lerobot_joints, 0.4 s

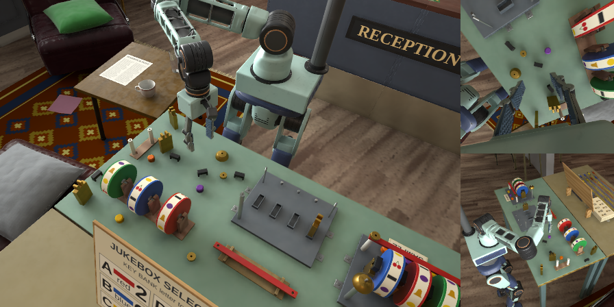R joints 75 79 98 126 -76 89 -21, 397 -73 162, 1 1 -100, 95 -30 0, 67. Torso joints 425. Base. Camera 941 279 855, -59 -27 -76, -46 88 5
{"j1.pos": 75.2, "j2.pos": 78.6, "j3.pos": 98.1, "j4.pos": 126.2, "j5.pos": -75.8, "j6.pos": 88.9, "j7.pos": -20.8, "grip.pos": 48, "t1.pos": 425.0, "forward.pos": 0.0, "left.pos": 0.0, "turn_left.pos": 0.0}

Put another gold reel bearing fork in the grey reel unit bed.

{"j1.pos": 86.7, "j2.pos": 80.2, "j3.pos": 98.4, "j4.pos": 121.5, "j5.pos": -77.1, "j6.pos": 91.7, "j7.pos": -33.5, "grip.pos": 48, "t1.pos": 424.8, "forward.pos": 0.1, "left.pos": 0.1, "turn_left.pos": 0.0}
